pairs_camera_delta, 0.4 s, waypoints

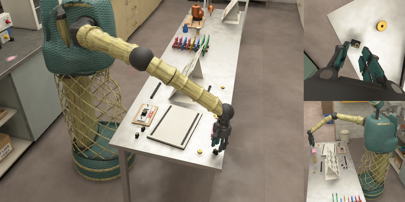R 361 239 1514, 1 80 60, -56 -49 67, 38. Base. Camera 1149, -1 -80 -60

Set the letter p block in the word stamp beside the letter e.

position x=+0 y=+16 z=+9 rotation rx=+0.1 ry=+0.1 rz=+0.2 grip=-26 | base forward=+0 left=+0 turn_left=+0.0
